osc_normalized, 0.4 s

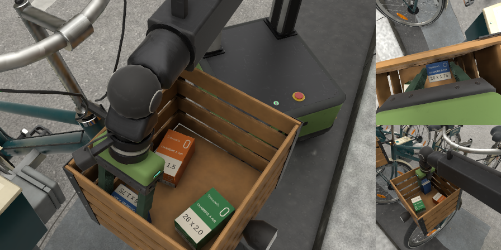R 683 -712 807, 13 -21 -97, -82 -57 1, 69. Camera 1010 -717 1469, -55 21 -81, 34 94 1

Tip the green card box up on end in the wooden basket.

[-0.034, 0.052, -0.008, 0.005, 0.013, 0.000, -0.39]
